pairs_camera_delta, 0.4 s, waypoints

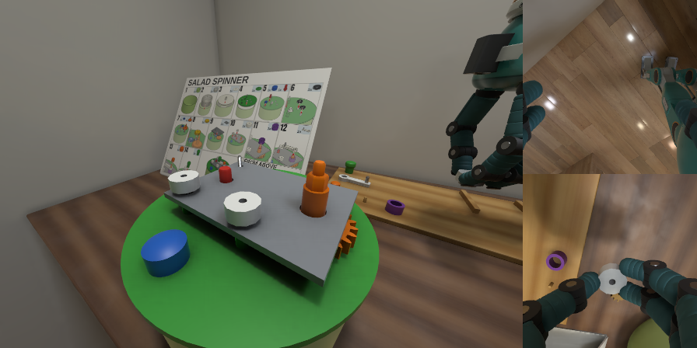R 255 -5 209, 0 91 41, -26 39 -88, 15, tips 0 -16 145, 12 16 146, -12 15 146. L -437 -37 -130, -1 91 42, 95 -12 28, 112, tips 0 65 146, 12 -64 147, -12 -64 147. Base. Head -18 24. Camera 215, 0 -91 -41

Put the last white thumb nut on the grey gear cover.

R: position x=-79 y=-19 z=-8 rotation rx=-0.1 ry=-29.5 rz=-12.8 grip=-14 thumb thumb_x=+0 thumb_y=+11 thumb_z=-4 index index_x=+0 index_y=-8 index_z=-3 middle middle_x=+0 middle_y=-10 middle_z=-3 | L: position x=+0 y=+0 z=+0 thumb thumb_x=+0 thumb_y=+1 thumb_z=+0 index index_x=+0 index_y=+0 index_z=+0 middle middle_x=+0 middle_y=+0 middle_z=+0 | base forward=+0 left=+0 turn_left=+0.0
